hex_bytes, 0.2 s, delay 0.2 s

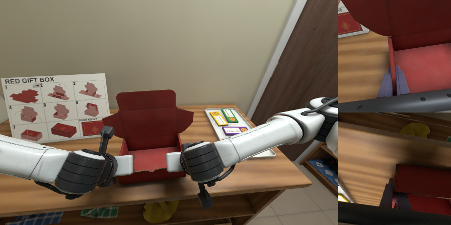R 49 425 292, -6 82 58, -99 1 -11, 9. L -170 427 272, -6 82 57, 99 -1 11, 9. Base. Camera 451, 0 57 82, 100 0 0

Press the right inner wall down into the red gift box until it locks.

816805820800800800EEC800800800800800800FFF800800800
